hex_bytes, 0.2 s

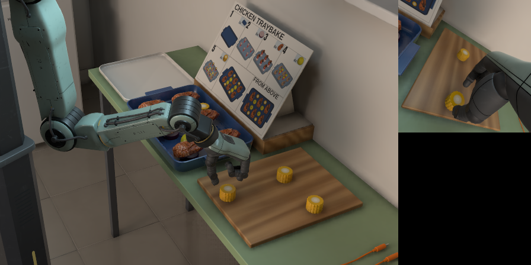R 100 969 1213, 0 100 1, 97 -1 25, 30, tips 19 22 149, 20 90 150, 8 53 90, -13 49 79. Base. Camera 1900, 1 56 83, 100 -2 0

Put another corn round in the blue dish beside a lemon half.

8008008008158017FABC6800800800800800800800800800800800800800800800
